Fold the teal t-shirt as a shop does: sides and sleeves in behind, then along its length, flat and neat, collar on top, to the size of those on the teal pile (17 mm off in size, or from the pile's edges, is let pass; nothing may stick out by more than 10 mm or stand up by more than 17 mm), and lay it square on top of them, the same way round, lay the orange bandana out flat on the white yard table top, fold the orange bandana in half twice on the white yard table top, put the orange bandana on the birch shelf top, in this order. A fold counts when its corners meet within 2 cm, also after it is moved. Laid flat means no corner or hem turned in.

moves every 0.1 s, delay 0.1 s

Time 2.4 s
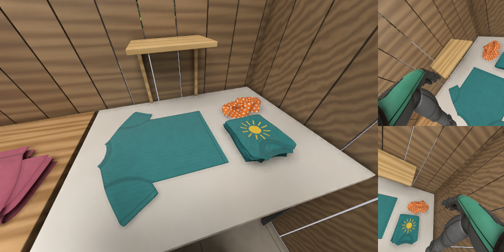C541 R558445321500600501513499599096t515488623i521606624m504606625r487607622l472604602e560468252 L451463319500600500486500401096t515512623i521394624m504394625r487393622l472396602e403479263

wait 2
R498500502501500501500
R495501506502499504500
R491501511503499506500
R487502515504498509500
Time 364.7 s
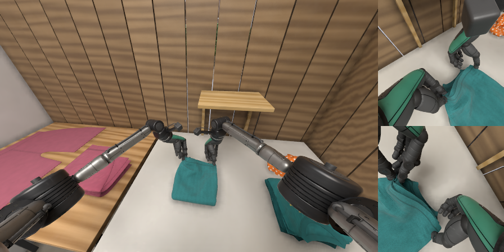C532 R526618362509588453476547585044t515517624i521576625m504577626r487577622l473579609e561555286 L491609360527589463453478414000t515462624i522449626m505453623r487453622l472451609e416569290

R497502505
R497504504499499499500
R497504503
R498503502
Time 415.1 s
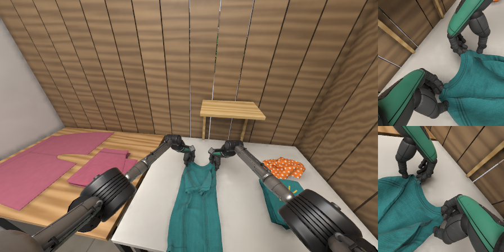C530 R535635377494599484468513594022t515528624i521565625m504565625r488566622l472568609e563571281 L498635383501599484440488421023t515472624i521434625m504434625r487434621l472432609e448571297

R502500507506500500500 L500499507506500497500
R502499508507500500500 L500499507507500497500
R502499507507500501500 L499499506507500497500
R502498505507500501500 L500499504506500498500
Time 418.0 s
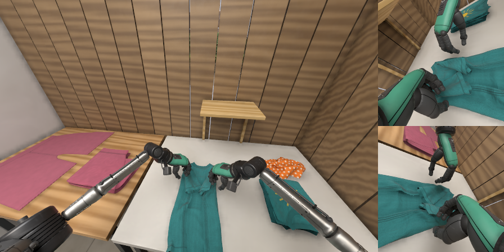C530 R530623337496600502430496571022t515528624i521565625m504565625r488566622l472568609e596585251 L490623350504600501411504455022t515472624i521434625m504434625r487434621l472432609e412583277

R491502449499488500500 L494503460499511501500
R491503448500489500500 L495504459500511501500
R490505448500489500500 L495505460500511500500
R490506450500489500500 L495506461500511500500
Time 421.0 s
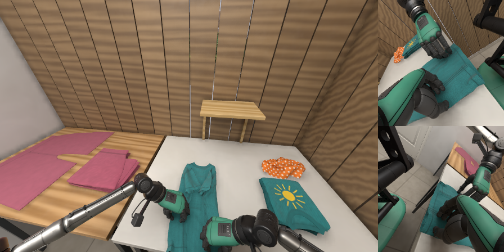C530 R520637289498600501403498524022t515528624i521565625m504565625r488566622l472568609e607583230 L486637312502600500400502507022t515472624i521434625m504435625r487434621l472432609e398583262

R495500500 L505500499
R494499501 L506500499
R493499501 L506500499
R493499502 L506500499
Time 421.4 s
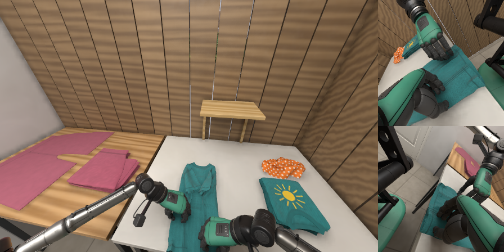C530 R518637290498600501403498524022t515528624i521565625m504565625r488566622l472568609e606584231 L487637311502600500400502507022t515472624i521435625m504435625r487434621l472432609e399584262

R493500501 L507500499
R493500501 L507500499
R493500501 L507500499
R494500501 L506500499
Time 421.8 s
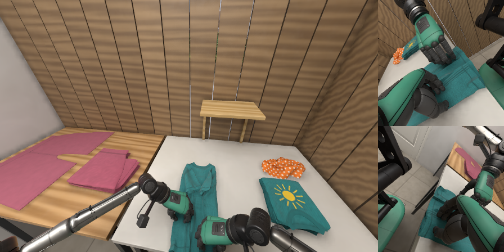C530 R516637290498600501403498524022t515528624i521565625m504565625r488566622l472568609e604586232 L490637311502600500400502507022t515472624i521435625m504435625r487434621l472432609e401585263

R495500501 L505500499
R496500501 L503500499
L502500499
hold
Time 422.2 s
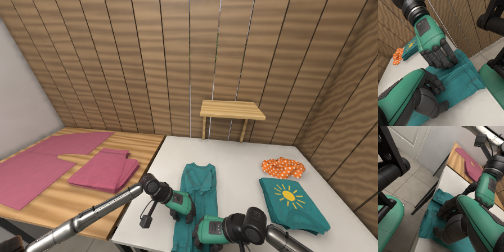C530 R514637291498600501403498524022t515528624i521565625m504565625r488566622l472568609e602587233 L492637311502600500400502506022t515472624i521435625m504435625r487434621l472432609e402586263

Li501500500
hold
Lm500499500
hold
R500501499
L499501500i499500501
L497501500
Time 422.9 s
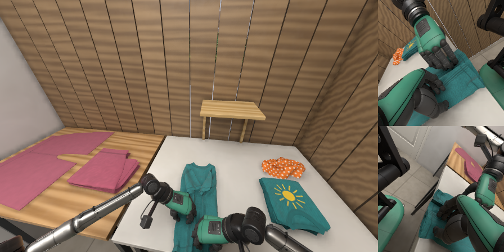C530 R513637290498600501403498524022t515528624i521565625m504565625r488566622l472568609e602587233 L492637311502600500400502506022t515472624i522435625m504435625r487434621l472432609e402586263

R500500500 L496500501
L495500501
L494501501i500500499
L493501501
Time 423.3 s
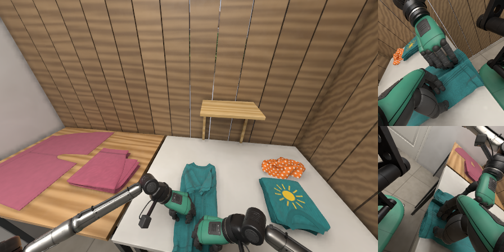C530 R513637290498600501403498524022t515528624i521565625m504565625r488566622l472568609e602587233 L491637311502600500400502507023t515472624i521434626m504434625r487434621l472432609e401585263

L492501501
Rt499501500 L492500502m500501501
L493500501m500500501r500502500l500502500
L494500501t500495499i500503499m500501499r500505500l500505500
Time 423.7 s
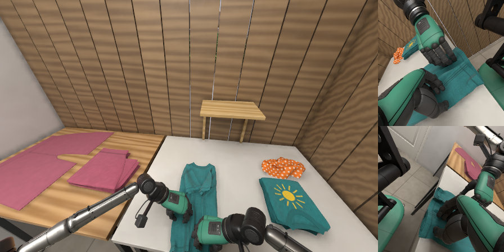C530 R513637290498600501403498524022t515528624i521565625m504565625r488566622l472568609e602587233 L488637311502600500400502506023t515472624i521434625m504434625r487434621l472432609e399584262

L495501501t501492499i500505499m500502499r500505500l500505500
Lt500494499i500504499
Lr500502500
Lr500502500l500502500
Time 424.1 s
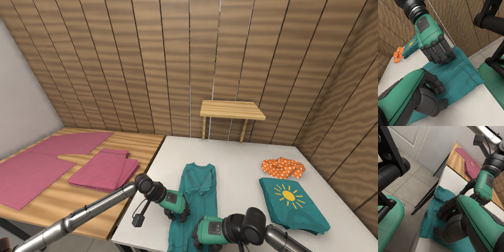C530 R513637290498600501403498524021t515529624i521565625m504565625r488566622l472568609e602587233 L486637312502600500400502507014t516466623i521438624m504436625r487439621l472437609e398583262

Lt500502500i500500501
Rt500499500 Lt500503501i500499501
L500499500
L500498500t500502501r500501500
Rt501500500 L501497500l500501500
hold
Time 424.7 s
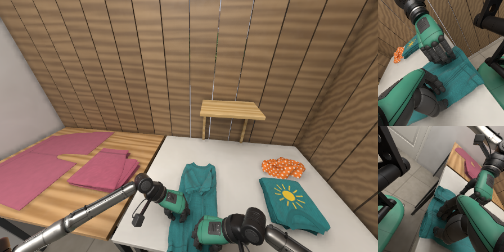C530 R513637290498600501403498524022t515528624i521565625m504565625r488566622l472568609e602587233 L486637312502600500400502507017t515468624i521438625m504436625r487441621l472439609e398583262

L503498499r500501500
L504499499
L506500499
L507500499
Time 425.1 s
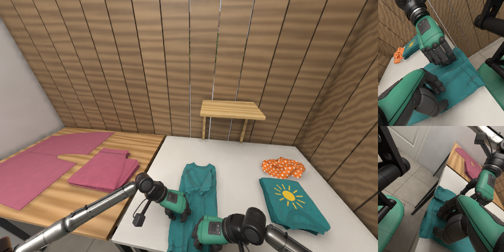C530 R513637290498600501403498524022t515528624i521565625m504565625r488566622l472568609e602587233 L487636311502600500400502507017t515469624i521437625m504436625r487442622l472440609e399583262

L507500499
L506500499
L504500499
hold
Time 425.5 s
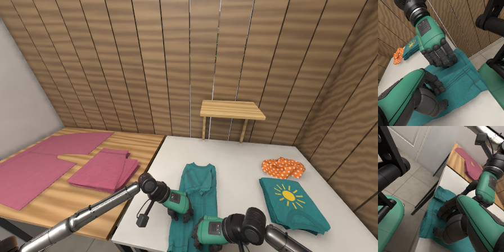C530 R513637290498600501403498524022t515528624i521565625m504565625r488566622l472568609e602587233 L490636311502600500400502507017t515469624i521437625m504436625r487442621l472440609e400585263

hold
hold
L500501500
hold
R500501500 L500502500
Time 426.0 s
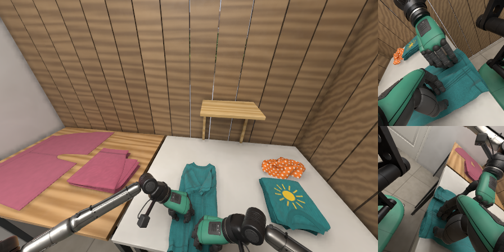C530 R513637290498600501403498524022t515528624i521565625m504565625r488566622l472568609e602587233 L490637311502600500400502507017t515469624i521437625m504436625r487442621l472440609e401585263

L500502500
Rt500501501 L500502500
R501500500 L499501500
R502500500 L498501500
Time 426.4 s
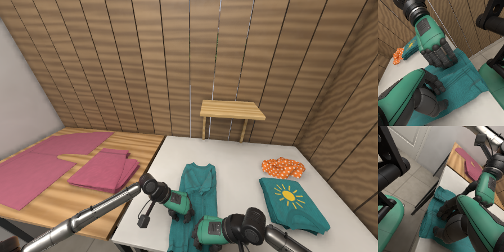C530 R513637291498600501403498524022t515528625i521565625m504565625r488566622l472568609e602587233 L490637311502600500400502507017t515469624i521437625m504436625r487442621l472440609e401585263

R503501500 L497501500
R504501499t499499500 L496501501
R505501499 L495501501
R505501499 L496501501
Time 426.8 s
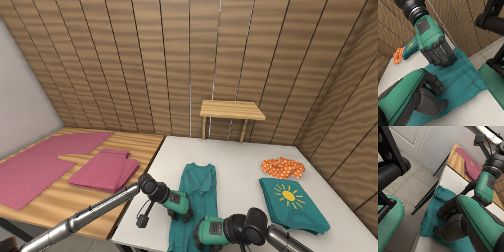C530 R514637290498600501403498524020t515530625i521565625m504565625r488566622l472568609e603587233 L489637311502600500400502507016t515468624i521437625m504436625r487442621l472440609e400585263

R504501500t500498499 L497501500
Rt500497499 L498501500
L498501500
hold
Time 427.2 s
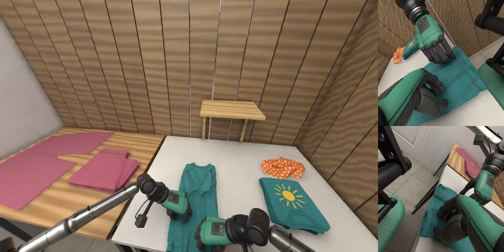C530 R516638290498600501403498524021t515529624i521565625m504565625r488566622l472568609e604586232 L488637311502600500400502506016t515468624i521437625m504436625r487442621l472440609e400584262

hold
Rt501501500i500499500r500496500l500496500
Rt501506499i500497499m500499499r500495500l500495500
Rt501510498i500495499m500498499
R500500500
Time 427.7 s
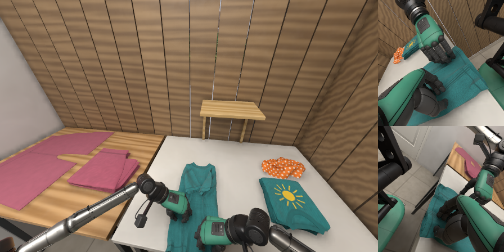C530 R516638290498600501403498524018t515531623i521564625m504565624r488562622l472564609e604586232 L488637311502600500400502506016t515468624i521437625m504436625r487442621l472440609e399584262

Rt500504499m500498500r500498500l500499500
Rt500500501l500498500
Rt500497501i499500500r500498500
Rt500497501l500498500
Rt500497501i500501501m500499501r500498500
Rt500497501
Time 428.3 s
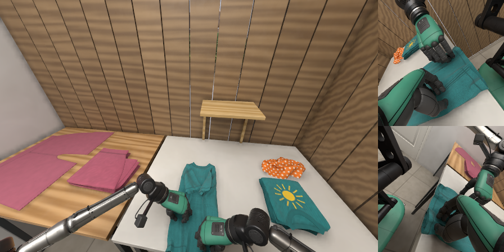C530 R516638290498600501403498524013t515534623i520561624m504563624r488559622l472560609e604586232 L488637311502600500400502506016t515468624i521437625m504436625r487442621l472440609e399584262

Rl500499500
Rr500499500l500498500
Rm500499500r500499500
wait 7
Rr500499500
hold
hold
hold
hold
hold
R501500500
R502500500 L498501500
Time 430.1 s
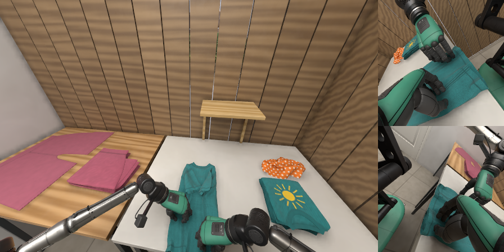C530 R516638290498600501403498524014t515532624i521561625m504562625r488556622l472558609e604586232 L488637311502600500400502506016t515468624i521437625m504436625r487442621l472440609e399584262

R503500500 L497501501
R503501500 L497501501
hold
hold
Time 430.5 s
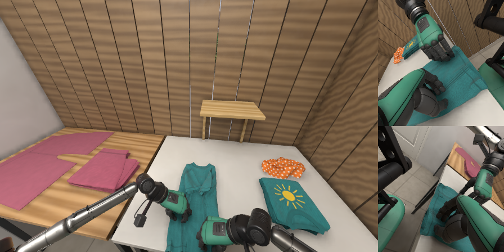C530 R517638290498600501403498524014t515532624i521562625m504562625r488556622l472558609e604586232 L487637312502600500400502507016t515468624i521437625m504436625r487442621l472440609e399584262

R500500500
L499501500
hold
L499500500t500502500r500499500l500499500
R500501500 L499498500t500504500i500498500m500498500r500495500l500495500
L500496501t500506500i500496500m500497500r500491500l500492500
R500502500 L501494502i500496500m500496500r500491500l501492500
L503494502i500497500l500494500
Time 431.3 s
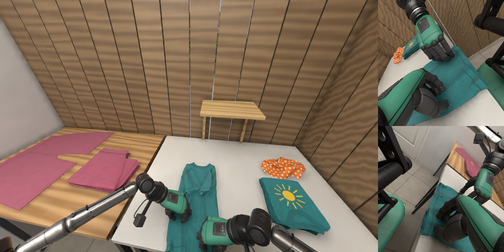C530 R517638290498600501403498524014t515532624i521562625m504562625r488556622l472558609e605586232 L487636312502600500400502507021t515471624i521435625m504435625r487438621l472435609e399584262

L504496502
L505499501
L505500501
L505501500
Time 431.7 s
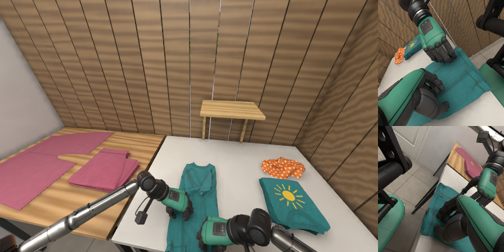C530 R517638290498600501403498524014t515532624i521561625m504562625r488556622l472558609e605586232 L489635312502600500400502507027t515474624i521432625m504432625r487432621l472430609e400584263

L503501500
L501503500
L500505500
L500506500
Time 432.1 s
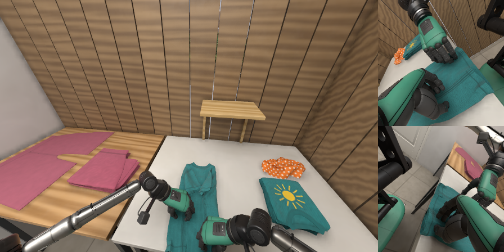C530 R517638290498600501403498524014t515532624i521561625m504562625r488556622l472558609e605586232 L490636312502600500400502507027t515474624i521432625m504432625r487432621l472430609e401585264

L500505500
L500503500
L500502500
hold
Lt500501501
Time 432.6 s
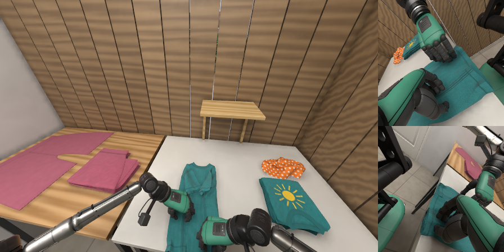C530 R517638290498600501403498524014t515532624i521561625m504562625r488556622l472558609e605586232 L490637313502600500400502507027t515474624i521433625m504432625r487432621l472430609e401585264

hold
Rt500503500i500498500m500499500 Lt500499500i500502500m500502500r500503500l500503500
Rt501514496i500492498m500496499 Lt500495500i500504500m500504500r500505500l500505500
R499502500t503527490i499485495m500492497 L500502500i500504500l500505500
Rt504534483i499481492m500489496r500499500l500499500 L501502500i500505500m500504500r500505500l500506500
R499501500i499482492m500490496r500498500l500498500 L502503500t500495500i500505500m500504500r500505500l500506500
